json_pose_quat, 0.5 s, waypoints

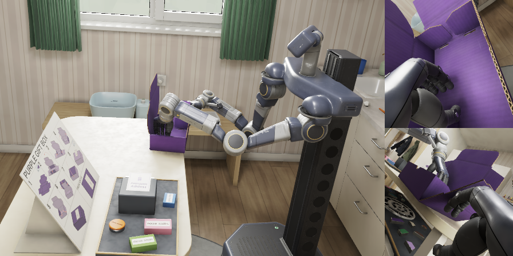R 435 -316 846, 51 58 -64, 42 48 77, 56, tips 15 11 124, 24 83 126, 6 82 125, -9 40 66, -21 39 60. L 572 -89 871, 0 0 -100, -1 100 0, 31, tips 16 -28 123, 21 -73 125, 4 -76 125, -13 -80 122, -27 -82 109. Base. Camera 865 1623 1747, -21 -88 -43, -98 20 7
{"right": {"position": [0.435, -0.316, 0.846], "rotation": [0.149, 0.319, 0.847, 0.398], "gripper": 0.056, "thumb": [0.015, 0.011, 0.124], "index": [0.024, 0.083, 0.126], "middle": [0.006, 0.082, 0.125], "ring": [-0.009, 0.040, 0.066], "little": [-0.021, 0.039, 0.060]}, "left": {"position": [0.572, -0.089, 0.871], "rotation": [0.001, 0.007, -1.000, -0.001], "gripper": 0.031, "thumb": [0.016, -0.028, 0.123], "index": [0.021, -0.073, 0.125], "middle": [0.004, -0.076, 0.125], "ring": [-0.013, -0.080, 0.122], "little": [-0.027, -0.082, 0.109]}, "base": [0.000, 0.000, 0.000]}

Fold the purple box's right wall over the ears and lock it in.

{"right": {"position": [0.433, -0.319, 0.858], "rotation": [0.154, 0.326, 0.840, 0.405], "index": [0.024, 0.083, 0.125], "little": [-0.021, 0.040, 0.059]}, "left": {"position": [0.571, -0.088, 0.846], "rotation": [0.000, 0.007, -1.000, 0.000], "gripper": 0.050, "thumb": [0.015, -0.014, 0.124], "index": [0.021, -0.079, 0.125], "middle": [0.004, -0.079, 0.125], "ring": [-0.013, -0.080, 0.121], "little": [-0.027, -0.082, 0.110]}}
